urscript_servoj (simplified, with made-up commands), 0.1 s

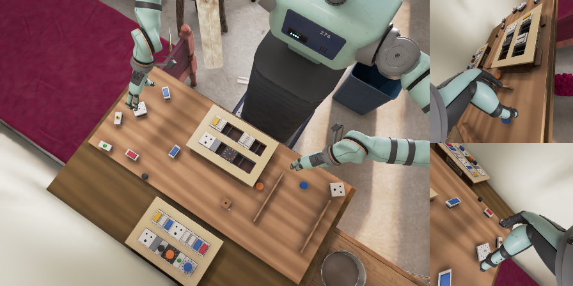R joints -39 137 29 107 96 -32 61, 508 -350 174, 0 0 -100, 100 0 0, 81, tips 13 -10 103, 18 89 104, 3 90 105. L joints 66 86 -71 136 73 -51 54, 398 196 100, 0 0 -100, -78 63 0, 38, tips 13 -4 105, 13 -74 105, 5 -37 63. Torso joints 256. Base. Camera 708 57 1107, -20 -14 -97, -55 83 0
right: servoj([-0.6826, 2.3945, 0.5092, 1.8608, 1.6724, -0.5500, 1.0569])
right: rq_move(0)
right: set_thumb([0.013, -0.010, 0.103])
right: set_index([0.018, 0.089, 0.104])
right: set_middle([0.003, 0.090, 0.105])
left: servoj([1.1556, 1.5031, -1.2389, 2.3796, 1.2710, -0.8946, 0.9363])
left: rq_move(134)
left: set_thumb([0.013, -0.004, 0.105])
left: set_index([0.013, -0.074, 0.105])
left: set_middle([0.005, -0.037, 0.063])
set_torso([0.256])
set_base([0.000, 0.000, 0.0000])

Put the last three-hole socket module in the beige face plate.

right: servoj([-0.6842, 2.3965, 0.5094, 1.8593, 1.6721, -0.5494, 1.0576])
left: servoj([1.1205, 1.6775, -1.2702, 2.3088, 1.5383, -0.6672, 0.3967])
left: set_index([0.012, -0.074, 0.106])
set_base([0.000, 0.000, 0.0002])
